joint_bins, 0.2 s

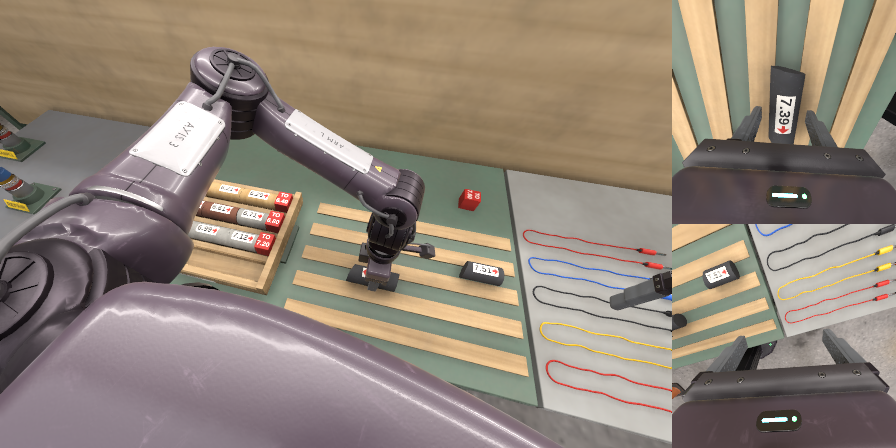R joints -15 127 11 117 -65 28 133, 409 -369 257, 0 0 -100, -1 -100 0, 110. L joints 91 20 -115 107 -66 -6 -83, 381 51 47, -1 0 -100, -98 -21 1, 63. Torso joints 778. Base. Head 26 57. Camera 119 29 652, 49 24 -84, 43 -90 0

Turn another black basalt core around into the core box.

128 128 128 128 128 128 128 255 123 126 125 124 132 124 125 146 128 128 128 128 128 128
